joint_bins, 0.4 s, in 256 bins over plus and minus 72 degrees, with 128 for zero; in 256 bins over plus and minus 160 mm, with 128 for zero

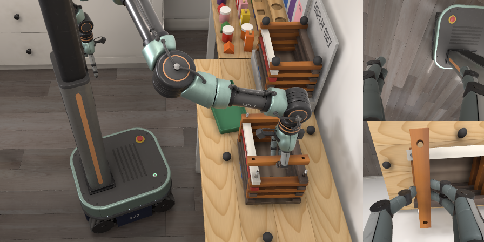R joints 0 63 65 65 -79 -92, 372 -664 1011, 0 0 -100, 34 94 0, 18, tips 0 -18 144, 12 17 146, -12 17 146. L joints -41 8 68 13 -27 84, 0 300 677, 0 0 -100, 0 -100 0, 126, tips 0 75 145, 12 -74 147, -12 -74 147. Torso joints 916. Base. Camera -159 -1225 2044, 24 59 -77, 93 -36 1

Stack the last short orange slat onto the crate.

143 121 110 119 127 115 6 128 128 128 128 128 128 128 128 128 128 128 128 128 128 128 255 128 128 128 128 128 128 128 128 128 128 128 128 128
